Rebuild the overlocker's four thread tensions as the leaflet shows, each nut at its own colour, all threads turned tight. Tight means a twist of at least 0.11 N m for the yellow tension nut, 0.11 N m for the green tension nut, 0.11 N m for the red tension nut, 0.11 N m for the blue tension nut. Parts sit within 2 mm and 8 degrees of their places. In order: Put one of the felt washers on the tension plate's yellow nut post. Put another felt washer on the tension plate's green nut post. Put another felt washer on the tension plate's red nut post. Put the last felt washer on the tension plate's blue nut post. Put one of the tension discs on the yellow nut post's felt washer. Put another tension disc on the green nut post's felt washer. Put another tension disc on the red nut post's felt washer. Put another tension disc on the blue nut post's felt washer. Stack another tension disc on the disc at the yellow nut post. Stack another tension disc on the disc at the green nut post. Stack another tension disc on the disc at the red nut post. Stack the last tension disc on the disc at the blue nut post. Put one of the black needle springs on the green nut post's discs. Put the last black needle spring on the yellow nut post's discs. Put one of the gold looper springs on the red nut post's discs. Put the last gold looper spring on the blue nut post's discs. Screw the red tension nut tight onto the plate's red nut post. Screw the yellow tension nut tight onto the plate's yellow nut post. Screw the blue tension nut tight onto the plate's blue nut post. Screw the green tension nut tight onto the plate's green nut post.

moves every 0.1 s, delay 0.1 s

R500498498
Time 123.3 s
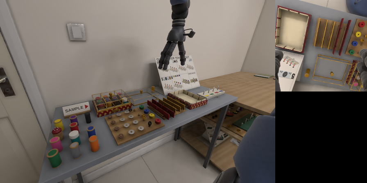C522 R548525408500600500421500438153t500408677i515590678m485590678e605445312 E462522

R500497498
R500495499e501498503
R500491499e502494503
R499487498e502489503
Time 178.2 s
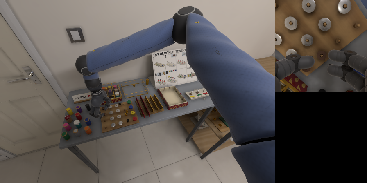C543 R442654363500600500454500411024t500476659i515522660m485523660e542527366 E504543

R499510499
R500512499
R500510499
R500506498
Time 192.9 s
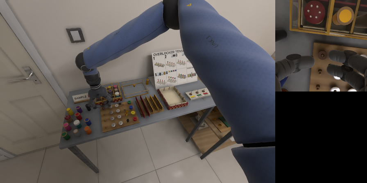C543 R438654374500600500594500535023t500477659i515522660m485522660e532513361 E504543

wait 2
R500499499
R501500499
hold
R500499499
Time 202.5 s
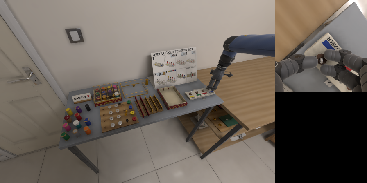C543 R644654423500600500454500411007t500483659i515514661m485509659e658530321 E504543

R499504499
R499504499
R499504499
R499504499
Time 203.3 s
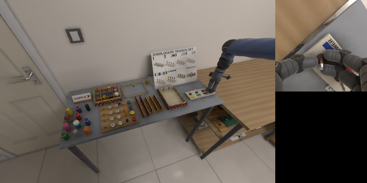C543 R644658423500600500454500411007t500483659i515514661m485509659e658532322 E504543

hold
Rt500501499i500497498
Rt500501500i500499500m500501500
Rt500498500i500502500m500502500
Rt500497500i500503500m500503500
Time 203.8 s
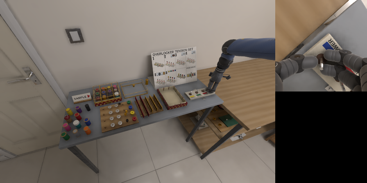C543 R644658423500600500454500411007t500482659i515514661m485509659e658532322 E504543

Rt500495500i500505500m500505500
Rt500494500i500508500m500511501
Rt500496500i500506500
Rt500499500
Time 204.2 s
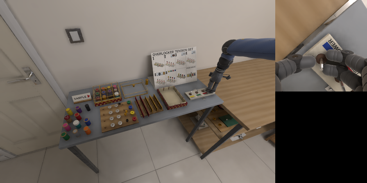C543 R644659423500600500454500411020t500477659i515520661m485517660e658532322 E504543

Ri500501499
hold
Rm500501500
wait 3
R499494499
R499487499
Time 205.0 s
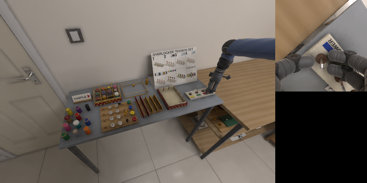C543 R644659423500600500454500411023t500477659i515522660m485522660e658532322 E504543

R496477498
R492468496e499486497
R480471491e500485495
R463482484e501491496
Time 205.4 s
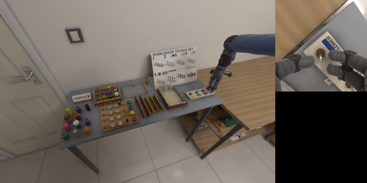C543 R642649422500600500454500411023t500477659i515522660m485522660e659526319 E504543

R451493479e501497498
R447497477
R446499476
R446499476
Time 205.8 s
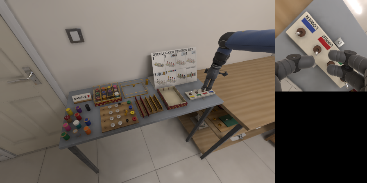C543 R623646414501600500454501411023t500477659i515522660m485522660e660524318 E504543

R447499476e495501506
R447499476e493497507
R447498477
R446498477
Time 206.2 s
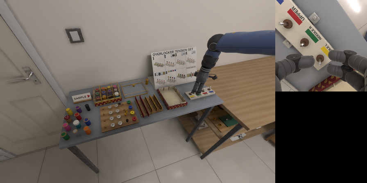C543 R601646404501600501454501411023t500477659i515522660m485522660e657523320 E504543

R447499477
R448499477e487500514
R447499477e486499515
R446498477e483499517
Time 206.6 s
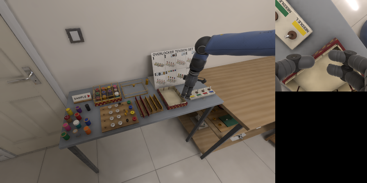C543 R579646395501600501454501411023t500477659i515522660m485522660e652522326 E504543

R447499476e482501518
R447498476e478501520
R447498477e478501520
R447499477e475500521
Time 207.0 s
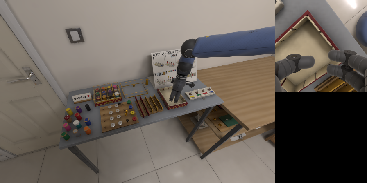C543 R558646385501600501454501411023t500477659i515522660m485522660e642521335 E504543

R447499477e472501522
R447499476e471501522
R447499476e469501522
R447498477e467502522
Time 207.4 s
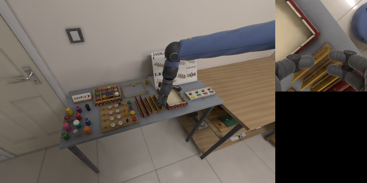C543 R536646376501600501454501411023t500477659i515522660m485522660e628520345 E504543

R447499477499500501500e463503522
R447499477e462502521
R447499476
R447499476
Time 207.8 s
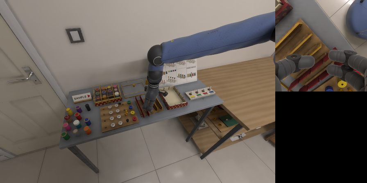C543 R514646366500600500454500411023t500477659i515522660m485522660e611521354 E504543

R447499476
R448499477e453503517
R448499477e451503515
R447499476e450503513
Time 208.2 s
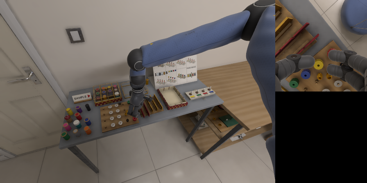C543 R493646357501600500454500411023t500477659i515522660m485522660e590522362 E504543

R447500476e449502511
R447500477e441485505
R451504478e444487503
R458510480e455503504
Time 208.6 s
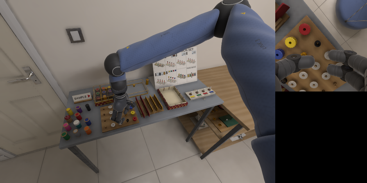C543 R471647347501600500454501411023t500477659i515522660m485522660e565517364 E504543

R470515486e470515505
R483516493e483515504
R493512497
hold
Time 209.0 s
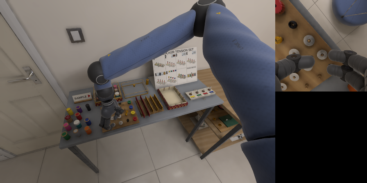C543 R461653343501600500454500411023t500477659i515522660m485522660e555522366 E504543

hold
hold
R498505500
R498511500
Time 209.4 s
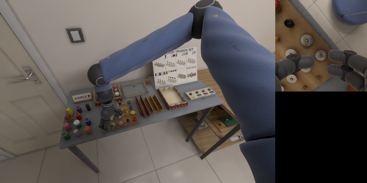C543 R461654342500600500454500411023t500477659i515522660m485522660e555523366 E504543

R499514500
R499511500
R499507499
hold
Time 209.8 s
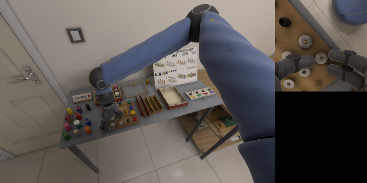C543 R460659343500600500454500411023t500477659i515522660m485522660e554527367 E504543

hold
hold
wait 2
R500500500
hold
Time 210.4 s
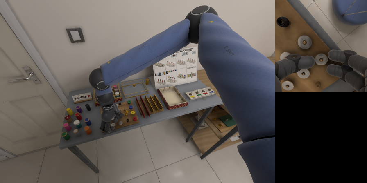C543 R460659343500600500454500411023t500477659i515522660m485522660e555527367 E504543

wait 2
Rt500505500i500495500m500495500
hold
Rt500505500i500495500m500495500
Rt500503500i500495500m500494500
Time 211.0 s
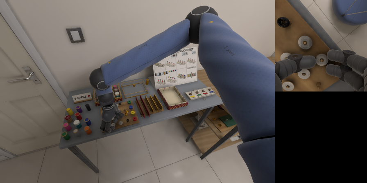C543 R461660343500600500454500411015t500481659i515518660m485518661e555527367 E504543

Rt500499499i500500499m500499499
Rt500501498i500498499m500498498
hold
Rm500499499
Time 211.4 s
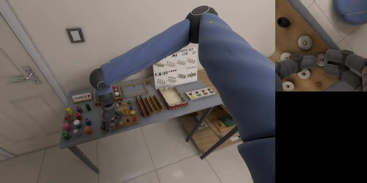C543 R461660343500600500454500411014t500481658i515517660m485516660e555527367 E504543

R499495499m500499500
R499488499i500498499
R503479501
R509470504e516478495
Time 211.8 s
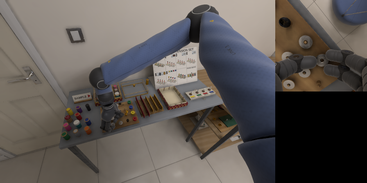C543 R461657343500600500454500411014t500481658i515517660m485516660e556524366 E504543

R521470509t500502500m500498500e527476493
R536478516i500497499
R547489521t500502499
R551495523t500503499m500498499
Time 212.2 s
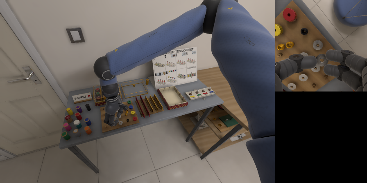C543 R472646348500600500454500411013t500481659i515517660m485515660e573516364 E504543

R550499524i500497499e552497490
R549499523e549497488
R549499522e549499487
R549499522m500498499e550499485
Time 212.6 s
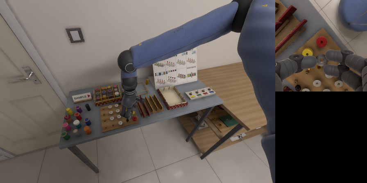C543 R493646358500600500454500411013t500481659i515517660m485515660e594515359 E504543

R550499523t500504498
R550499523
R551499523
R550499523e539501481
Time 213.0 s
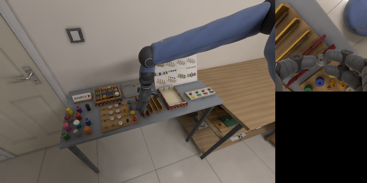C543 R515646368499600500455499411013t500481659i515517660m485515660e614515351 E504543

R549498523e536498480
R549498523e536500479
R550499523e535502479
R551499523e533503479
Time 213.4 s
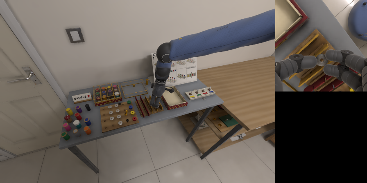C543 R536646378499600499454499411013t500481659i515517660m485515660e630515342 E504543

R550499523e530503480
R550499523e527504481
R550498523e526503481
R550498523e523503482
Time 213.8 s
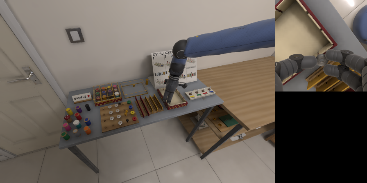C543 R557646388499600499454499411013t500481659i515517660m485515660e641516334 E504543

R549498523e520503484
R550499523501500499500e518504485
R550498522e517505486
R550498522e514505488
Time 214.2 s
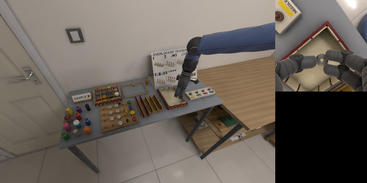C543 R578646398499600499455499411013t500481659i515517660m485515660e649517327 E504543

R547498522e511504491
R542500520e508505494
R533501515e505505497
R522503510e502506500
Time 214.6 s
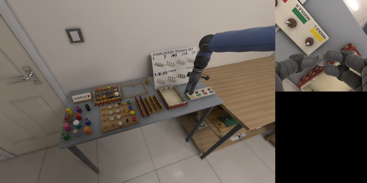C543 R597647407499600499454499411013t500481659i515517660m485515660e653518323 E504543

R511502505e500503501
R504501501e500503501
hold
hold
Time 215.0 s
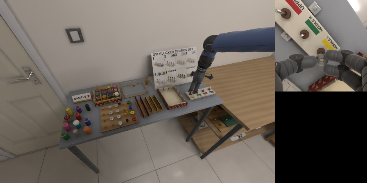C543 R602648410500600500454500411013t500481659i515517660m485515660e653518323 E504543

hold
hold
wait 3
R500500500e502511502
R500502500e504515501
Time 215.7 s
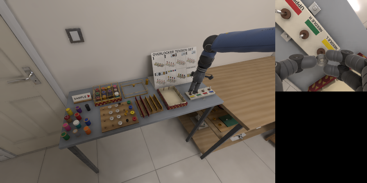C543 R602648410500600500454500411013t500481659i515517660m485515660e654519323 E504543

R500504500e504516501
R499504499e502512502
R498503499e501509502
R499503499
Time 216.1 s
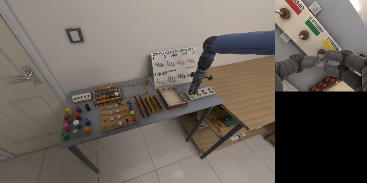C543 R602651410500600500454500411013t500481659i515517660m485515660e655524323 E504543

R499503499
R499503499
R499504499
R499504499
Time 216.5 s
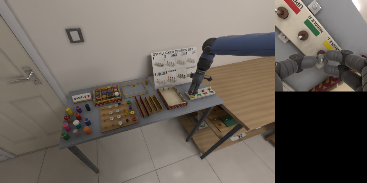C543 R602652410500600500454500411013t500481659i515517660m485515660e655525324 E504543

R499504499
R499504499
R499504499
R499503499
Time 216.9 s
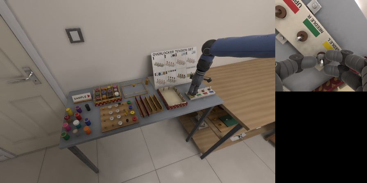C543 R602655410500600500454500411013t500481659i515517660m485515660e655526324 E504543

R499503499
R499503499
R499503499
R499502499
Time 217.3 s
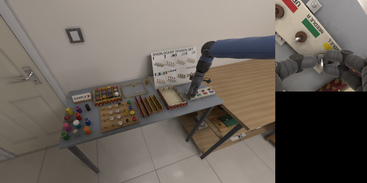C543 R602657410500600500454500411013t500481659i515517660m485515660e655527325 E504543

hold
R499499499
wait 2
Rt500503498
Rt500500499i500501500m500502500
Rt500497500i500504500m500505500
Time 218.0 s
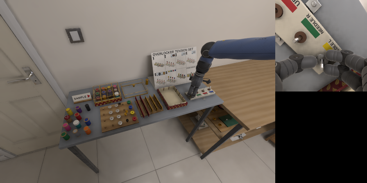C543 R602657410500600500454500411013t500481659i515517660m485516660e655528325 E504543

Rt500496500i500505500m500507500
Rt500496500
Rm500503500
hold
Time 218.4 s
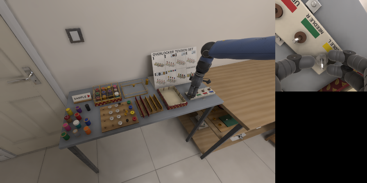C543 R602657410500600500454500411023t500477658i515522660m485522660e655528325 E504543

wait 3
R499494499
R499487499
R495478498
R489470495e498486498
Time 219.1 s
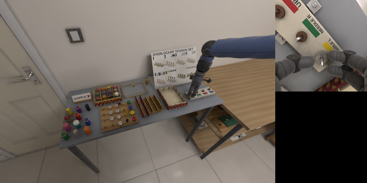C543 R602653409500600500454500411023t500477659i515522660m485522660e655526323 E504543

R476473490e494486502
R459483485e490492508
R448495481e487499513
R445499480e484500516
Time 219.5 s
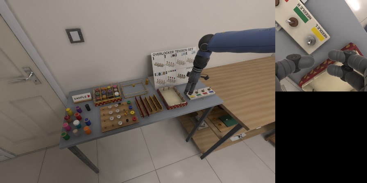C543 R587646404500600500454500411023t500477659i515522660m485522660e652521326 E504543

R446499479e482500517
R445498479e481501518
R445499479e479502519
R446498479e478501519
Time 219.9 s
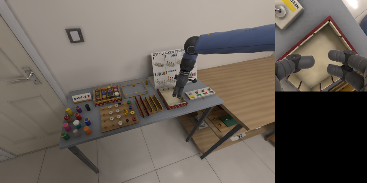C543 R565646396501600500454501411023t500477659i515522660m485522660e643520333 E504543

R446498479e475501520
R445498479e473502521
R445499479e472503521
R446499479e469502521
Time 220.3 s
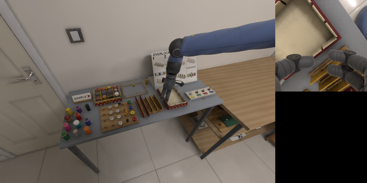C543 R543646387501600500454501411023t500477659i515522660m485522660e632519342 E504543

R445499479e468502521
R445499479e463503522
R445499479e463503521
R446498480e461503520
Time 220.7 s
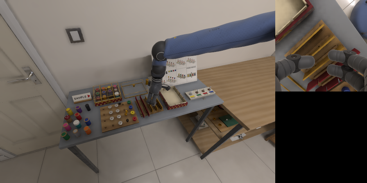C543 R520646379501600500454501411023t500477659i515522660m485522660e616519351 E504543

R447499479e459505519
R445499479e457504518
R445499479e456504517
R446498479e455504515
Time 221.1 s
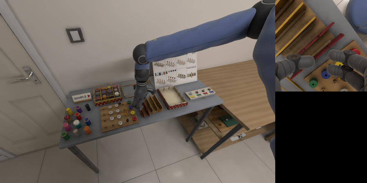C543 R498646371501600500454501411023t500477659i515522660m485522660e597520359 E504543

R446499479e453505514
R446499479e452506512
R445499479e451504510
R445501479
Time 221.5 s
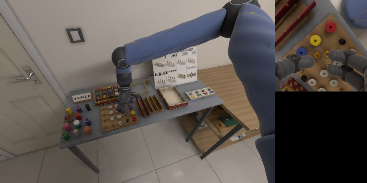C543 R476646362501600500454501411023t500477659i515522660m485522660e576521364 E504543

R449505481
R456511483
R468515487
R482516492
